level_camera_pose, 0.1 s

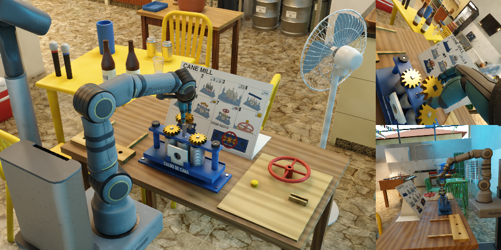R -14 763 1301, -1 100 0, 17 0 99, 44, tips 13 14 105, 17 73 107, 3 69 106. Base. Camera 985, 0 52 85, 100 0 0
R497691575499600500517500599044t500500500i500500500m500500500 B500500500

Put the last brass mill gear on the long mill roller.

R496692575498600500519500598029t501517497i500496500m500490498
